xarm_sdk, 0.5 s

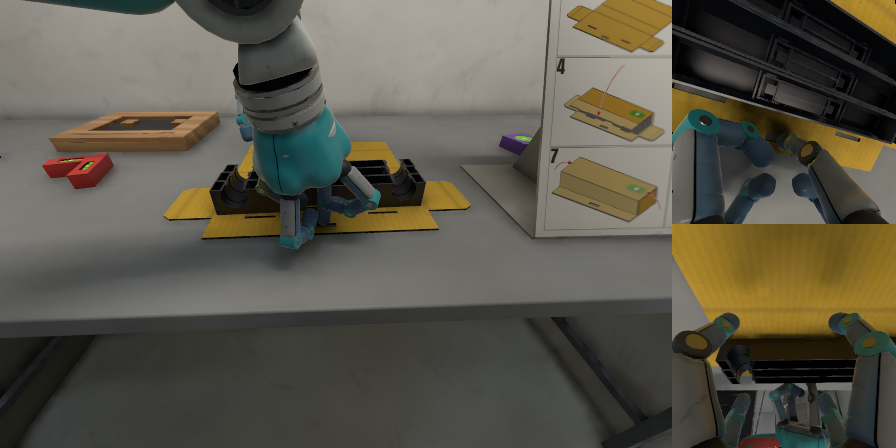R 530 -100 65, -41 11 -91, -82 -49 30, 104, tips 0 -59 123, 59 0 123, 0 59 123, -59 0 123. L 391 -104 15, 19 -25 -95, 73 -61 31, 7, tips 0 0 124, 19 0 91, 0 -20 91, -19 0 91. Base. Head -21 36. Camera 159 -31 185, 75 -29 -59, -36 -93 0
right.set_servo_cartesian([530.4, -100.0, 65.4, 161.4, 16.9, -64.9])
right.set_gripper_position(704)
right.move_thumb(0.0, -59.0, 123.2)
right.move_index(59.1, 0.0, 122.9)
right.move_middle(0.0, 58.8, 122.9)
right.move_ring(-58.8, 0.0, 122.9)
left.set_servo_cartesian([390.6, -104.2, 15.2, 162.2, 3.6, 48.9])
left.set_gripper_position(45)
left.move_thumb(0.0, 0.5, 123.7)
left.move_index(19.3, 0.0, 91.3)
left.move_middle(0.0, -19.5, 90.9)
left.move_ring(-19.4, 0.0, 91.0)
base.move(0.0, 0.0, 0.0)
head.move(-21.1, 36.4)

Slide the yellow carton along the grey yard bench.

right.set_servo_cartesian([530.8, -100.4, 65.1, 161.4, 17.0, -64.9])
right.move_thumb(0.0, -58.9, 123.3)
right.move_index(59.3, 0.0, 123.3)
right.move_middle(0.0, 59.3, 123.3)
right.move_ring(-59.3, 0.0, 123.3)
left.set_servo_cartesian([356.5, -93.6, 9.5, 162.7, 3.7, 48.9])
left.set_gripper_position(40)
left.move_thumb(0.0, -0.5, 122.2)
left.move_index(19.4, 0.0, 91.3)
left.move_middle(0.0, -19.6, 91.4)
left.move_ring(-19.8, 0.0, 90.8)
